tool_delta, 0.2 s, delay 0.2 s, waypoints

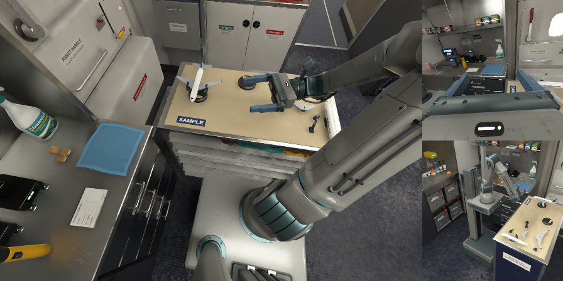R 123 402 373, -99 7 -7, -7 4 100, 110. Base. Camera 689, 0 89 46, 100 0 0

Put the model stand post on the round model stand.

R499503500500500500500 B574500500
